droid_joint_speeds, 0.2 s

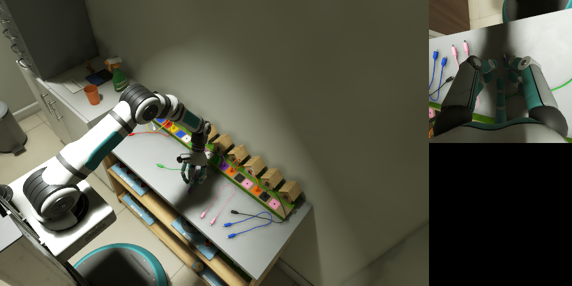R joints 3 62 82 -19 67 -20, 536 -97 61, -49 -28 -82, 72 40 -57, 28, tips 0 -22 147, 21 -6 147, 13 18 147, -13 18 146, -21 -7 147. Torso joints 774. Base. Camera 17 -603 1203, 51 39 -77, 66 -75 6

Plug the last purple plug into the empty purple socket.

[-0.02, 0.17, 0.04, -0.01, -0.21, 0.11, 0.82, 0.000, 0.000, 0.000, 0.000, 0.000, 0.000, 0.000, 0.000, 0.000, 0.000, 0.000, 0.000, 0.000, 0.000, 0.000, 0.000, 0.000, 0.000, 0.00]
